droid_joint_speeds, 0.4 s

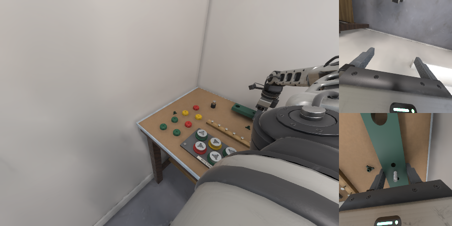R joints 73 104 -110 53 -63 65 -59, 117 -749 820, -1 1 -100, 0 -100 -1, 54. L joints 134 35 -113 86 124 -97 46, 450 186 1144, 0 0 -100, 0 100 0, 110. Torso joints 382. Base. Head -46 40. Camera 99 -62 1265, 53 -55 -65, -72 -70 0

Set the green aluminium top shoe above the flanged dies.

[-0.25, 0.26, 0.95, 0.18, -0.40, 0.61, 0.14, 0.60, 0.00, 0.00, 0.00, 0.00, 0.00, 0.00, 0.00, 0.00, 0.000, 0.000, 0.000, 0.000, 0.00, 0.00]
